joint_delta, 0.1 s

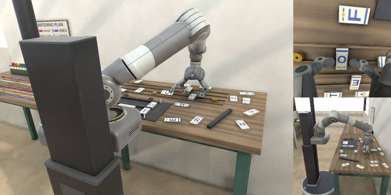R joints 52 59 59 87 -71 76 -95, 656 -144 882, 0 7 -100, -1 100 7, 41, tips 0 -33 158, 30 125 157, 0 31 160, -30 124 158. Torso joints 732. Base. Camera -522 -505 1382, 80 46 -38, 47 -88 -6

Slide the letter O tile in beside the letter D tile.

R499506495502498490505501t500500500i500500500m500500500r500501499 B500500500
